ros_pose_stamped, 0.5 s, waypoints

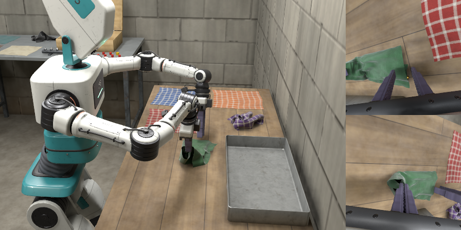R 484 19 77, 4 37 -93, 18 91 37, 2. L 543 210 42, -3 -31 -95, 19 93 -31, 48. Base. Camera 432 -1441 876, -1 91 -41, 100 1 0
right_pose: {position: {x: 0.4839, y: 0.0190, z: 0.0766}, orientation: {x: 0.090, y: 0.977, z: 0.191, w: 0.002}}
right_gripper: {position: 0.0024}
left_pose: {position: {x: 0.5431, y: 0.2105, z: 0.0423}, orientation: {x: 0.098, y: 0.983, z: -0.157, w: 0.002}}
left_gripper: {position: 0.0483}
base: {forward: 0.0000, left: 0.0000, turn_left: 0.000}

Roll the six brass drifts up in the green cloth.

right_pose: {position: {x: 0.4838, y: 0.0190, z: 0.0767}, orientation: {x: 0.091, y: 0.977, z: 0.191, w: 0.002}}
right_gripper: {position: 0.0006}
left_pose: {position: {x: 0.5421, y: 0.2075, z: 0.0343}, orientation: {x: 0.098, y: 0.985, z: -0.145, w: -0.001}}
base: {forward: -0.0001, left: 0.0000, turn_left: 0.000}
